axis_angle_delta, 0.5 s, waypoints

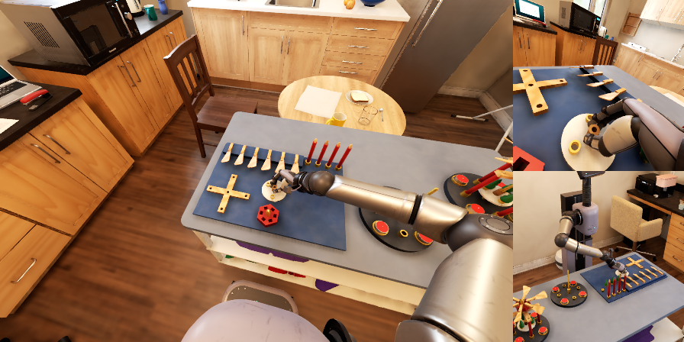R 476 31 30, -20 45 -87, 91 42 1, 10, tips 13 26 104, 20 47 105, 5 50 105, -8 35 48. Base. Camera 122 15 604, 58 13 -81, 23 -97 0

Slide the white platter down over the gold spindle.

position: -0.5 -5.9 3.6; rotation: -0.99 -0.14 -0.02 1.0; gripper: 0.0; thumb: 0.2 1.6 -0.6; index: -0.2 -0.7 -0.3; middle: 0.0 -0.9 -0.3; ring: -0.1 0.1 -0.1
base: 0.0 0.0 0.0
